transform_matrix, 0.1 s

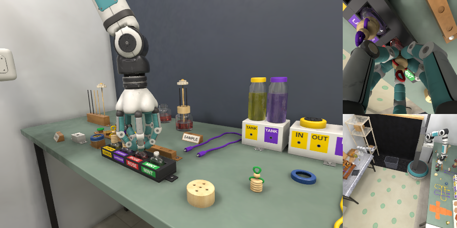R 355 -350 64, 0 0 -100, -2 -100 0, 17, tips 0 -16 145, 16 -5 145, 10 13 146, -10 14 146, -16 -4 145. Base. Camera 50 -743 249, 72 66 -21, 66 -75 -5
matrix: 1.000 -0.017 -0.002 0.355 -0.017 -1.000 0.001 -0.350 -0.002 -0.001 -1.000 0.064; gripper: 0.017; thumb: 0.000 -0.016 0.145; index: 0.016 -0.005 0.145; middle: 0.010 0.013 0.146; ring: -0.010 0.014 0.146; little: -0.016 -0.004 0.145
base: 0.000 0.000 0.000

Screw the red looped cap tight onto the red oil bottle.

matrix: 0.891 -0.454 -0.003 0.354 -0.454 -0.891 0.000 -0.351 -0.003 0.001 -1.000 0.064; gripper: 0.003; thumb: 0.000 -0.008 0.140; index: 0.004 0.001 0.138; middle: 0.002 0.002 0.138; ring: -0.004 0.005 0.140; little: -0.003 -0.001 0.138
